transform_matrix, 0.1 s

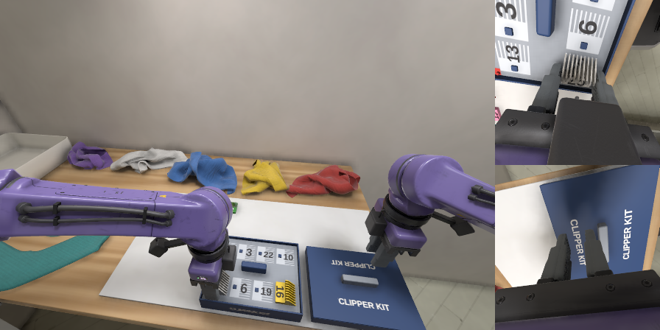R 380 -300 92, 0 0 -100, -98 20 0, 23. L 366 48 54, 0 0 -100, -98 20 0, 44. Base. Camera 137 -6 521, 80 -5 -59, -6 -100 0
right matrix: -0.195 -0.981 -0.003 0.380 -0.981 0.195 -0.001 -0.300 0.001 0.003 -1.000 0.092; gripper: 0.023
left matrix: -0.197 -0.980 0.001 0.366 -0.980 0.197 0.001 0.048 -0.002 -0.001 -1.000 0.054; gripper: 0.044
base: 0.000 0.000 0.000

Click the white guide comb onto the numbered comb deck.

right matrix: -0.195 -0.981 -0.004 0.380 -0.981 0.195 -0.001 -0.300 0.001 0.004 -1.000 0.092
left matrix: -0.198 -0.980 0.000 0.366 -0.980 0.198 0.002 0.048 -0.002 0.000 -1.000 0.057; gripper: 0.054
